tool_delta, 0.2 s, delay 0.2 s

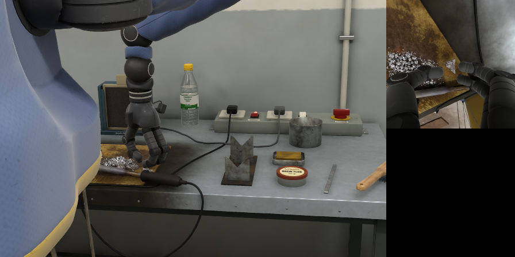R -149 526 1418, 0 100 0, 68 0 -74, 29, tips 0 -26 159, 15 25 160, -15 25 160. Camera 555, -1 29 96, 100 3 0

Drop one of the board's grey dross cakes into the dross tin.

R500501521500500500499t500500500i500500500m500500500
